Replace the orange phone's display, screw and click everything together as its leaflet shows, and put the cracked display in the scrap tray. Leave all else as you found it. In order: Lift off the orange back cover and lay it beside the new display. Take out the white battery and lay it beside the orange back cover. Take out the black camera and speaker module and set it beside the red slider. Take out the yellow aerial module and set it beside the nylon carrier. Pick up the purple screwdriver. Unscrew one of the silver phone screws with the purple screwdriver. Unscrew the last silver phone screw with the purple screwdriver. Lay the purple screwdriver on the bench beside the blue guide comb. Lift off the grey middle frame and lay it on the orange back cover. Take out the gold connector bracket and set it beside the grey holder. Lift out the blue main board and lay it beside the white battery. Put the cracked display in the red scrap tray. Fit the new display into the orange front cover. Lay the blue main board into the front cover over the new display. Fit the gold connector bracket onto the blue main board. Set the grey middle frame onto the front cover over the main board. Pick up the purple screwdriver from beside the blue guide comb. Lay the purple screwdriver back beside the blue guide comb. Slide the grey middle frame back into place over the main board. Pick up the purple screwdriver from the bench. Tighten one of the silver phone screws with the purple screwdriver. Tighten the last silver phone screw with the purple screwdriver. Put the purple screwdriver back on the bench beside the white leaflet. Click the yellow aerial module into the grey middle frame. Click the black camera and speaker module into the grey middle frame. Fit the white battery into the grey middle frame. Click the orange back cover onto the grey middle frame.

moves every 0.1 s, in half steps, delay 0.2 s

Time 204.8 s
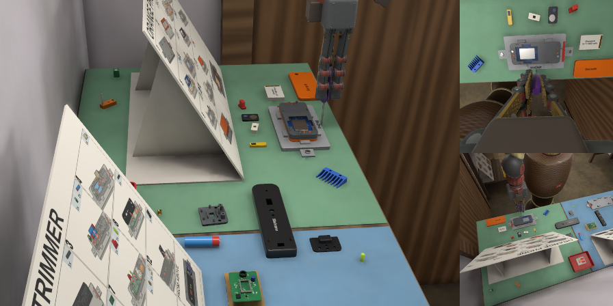C533 R547634516500600500490500599015e596479482

hold
hold
hold
hold
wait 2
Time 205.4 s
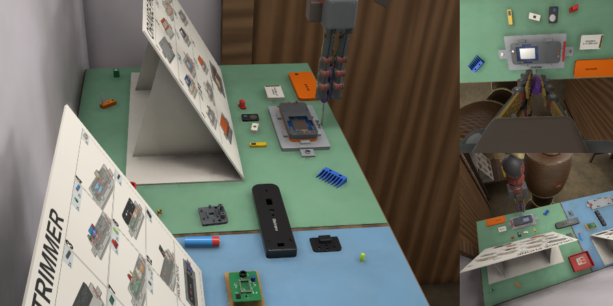C533 R547634516500600500489500599014e597479482

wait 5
R504496499
hold
hold
hold
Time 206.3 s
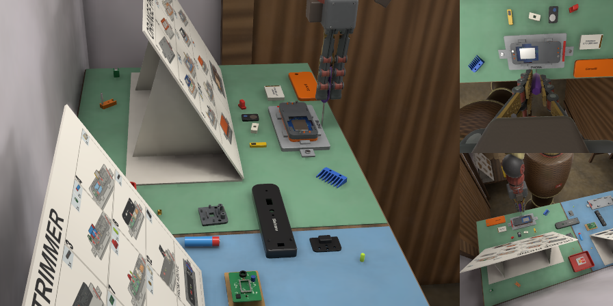C533 R548634516500600500489500599014e597479482

R500500500
R499502499
R499502499
R501504499
R501504499
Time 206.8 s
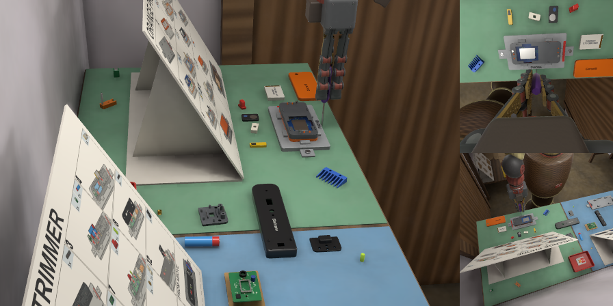C533 R547634516501600500490500599014e596479482

hold
hold
R504484499
R506462497
R497442489500488503500
